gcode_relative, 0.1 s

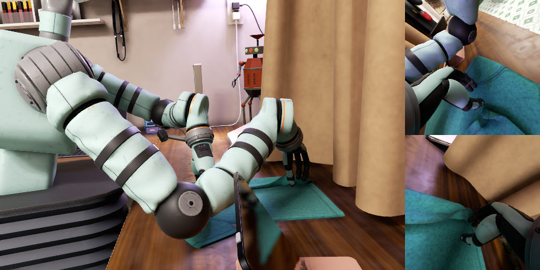R 596 -193 785, 7 1 -100, 87 49 6, 28, tips 13 19 105, 18 60 105, 3 60 105. L 357 -202 788, 1 5 -100, 1 100 5, 27, tips 12 -19 105, 18 -59 105, 3 -60 106. Base. Camera 146 -865 1074, 30 93 -21, 95 -32 -6

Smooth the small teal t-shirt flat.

T1 G91 G1 X0.1 Y-0.2 Z0.7 A0.1 B-0.1 C-0.3 S28.1
T2 G91 G1 X0.2 Y-0.5 Z0.5 A0.0 B0.0 C0.0 S27.3
